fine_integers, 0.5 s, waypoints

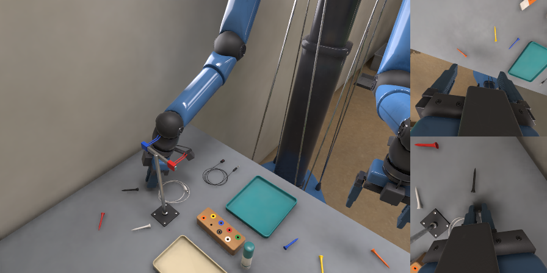R 604 -303 22, 26 -23 -94, -66 -75 0, 16. L 508 280 182, 0 0 -100, 0 -100 0, 94. Camera 1026 148 728, -65 -39 -66, -51 86 0
60388,-30295,2190,27867,-10526,4924,1587,50781,27964,18161,-31415,-1,6,9400

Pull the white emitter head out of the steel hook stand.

59823,-29768,2758,27861,-10520,4934,2395,50783,27960,18161,-31415,0,4,9400
